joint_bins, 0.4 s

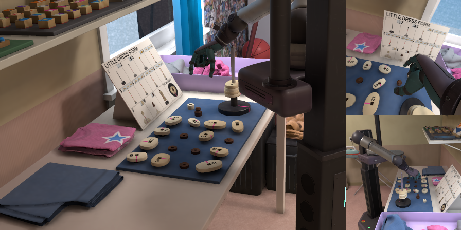R joints 45 72 59 91 -27 27 -23, 581 89 197, -23 33 -91, 83 56 -1, 50, tips 15 3 125, 15 91 126, 6 44 74, -10 40 66, -22 39 59. Torso joints 793. Base. Camera -1131 863 783, 87 -33 -37, -38 -92 -7

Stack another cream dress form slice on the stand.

88 146 101 120 127 87 143 133 128 128 128 128 128 128 128 128 128 128 128 128 128 128 128 128 128 128 128
